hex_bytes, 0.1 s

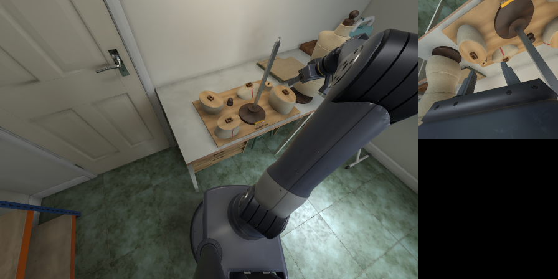R 393 410 559, -14 84 53, -97 0 -25, 58. Base. Camera 664, 0 85 53, 100 0 0

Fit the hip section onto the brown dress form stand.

81773F8DA7E476E7D67A0800800800
